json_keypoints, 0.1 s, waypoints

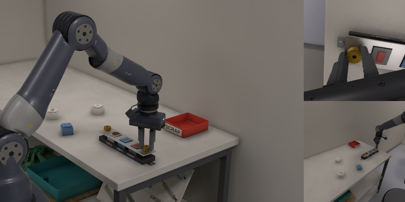R 564 49 58, -1 0 -100, -53 85 1, 25. Base. Camera -328 -1209 772, 55 76 -34, 82 -58 3
{"arm": {"points": [564.7, 49.2, 177.7, 575.5, 30.4, 57.6, 551.7, 68.3, 57.8]}, "base": [0.0, 0.0, 0.000]}

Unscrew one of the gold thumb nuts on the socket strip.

{"arm": {"points": [565.1, 50.3, 177.6, 573.5, 46.4, 57.5, 554.5, 52.8, 57.6]}, "base": [0.6, 0.5, 0.000]}
